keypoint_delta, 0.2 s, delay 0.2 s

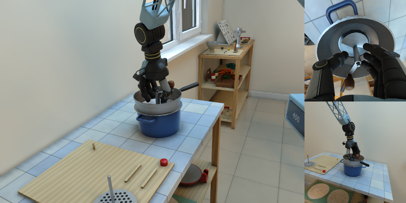R -2 369 908, 5 98 21, -65 -12 75, 45, tips 0 -33 176, 30 30 178, 0 35 178, -30 30 178. Camera 520, -3 39 92, 100 7 0

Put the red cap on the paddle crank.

R501442491502501495497499502t500497500i500503500m500499500r500503500
